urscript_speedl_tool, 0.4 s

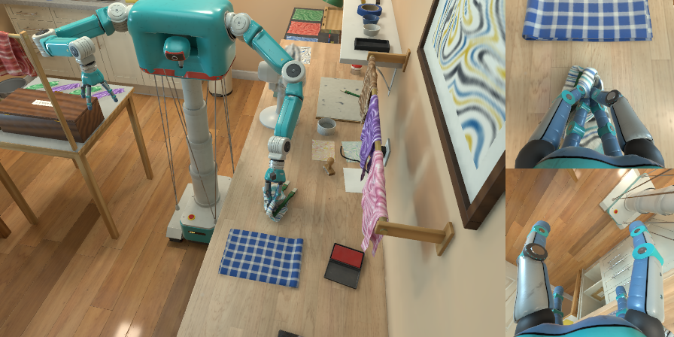R -636 804 1278, 0 100 -1, 98 0 -22, 126, tips 0 -73 123, 72 0 123, 0 72 123, -72 0 123. L 69 1045 925, -12 80 -59, -81 -42 -40, 0, tips 0 7 124, 9 0 126, 0 -6 128, -5 0 126. Base. Camera 2011, 0 69 73, 100 1 0

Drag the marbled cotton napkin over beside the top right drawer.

speedl(in_tool([0.000, 0.000, 0.000, 0.00, 0.00, 0.00]), a=5) # right
rq_move(0) # right
set_thumb([0.000, 0.000, 0.000]) # right
set_index([0.000, 0.000, 0.000]) # right
set_middle([0.000, 0.000, 0.000]) # right
set_ring([0.000, 0.000, 0.000]) # right
speedl(in_tool([-0.055, 0.065, 0.031, 0.05, -0.07, -0.01]), a=5) # left
rq_move(255) # left
set_thumb([0.000, 0.000, 0.000]) # left
set_index([0.000, 0.000, 0.000]) # left
set_middle([0.000, 0.000, 0.000]) # left
set_ring([0.000, 0.000, 0.000]) # left
set_base([0.000, 0.000, 0.000])
